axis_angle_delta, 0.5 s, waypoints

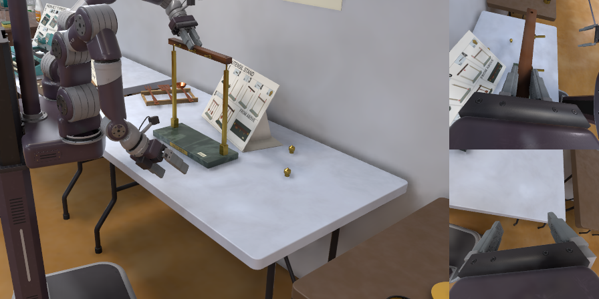R 279 -373 935, 71 -2 -71, 42 -79 44, 94. L 550 132 1169, 20 -74 -65, -97 -25 -1, 27. Base. Camera -148 -1621 1622, 39 82 -42, 91 -42 3

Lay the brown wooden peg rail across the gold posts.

right position: 0.0 -0.1 0.0; rotation: -0.97 0.14 -0.20 0.2
left position: 0.0 0.0 -1.2; rotation: -0.60 0.43 -0.67 0.7; gripper: 0.0
base: 0.0 0.0 0.0
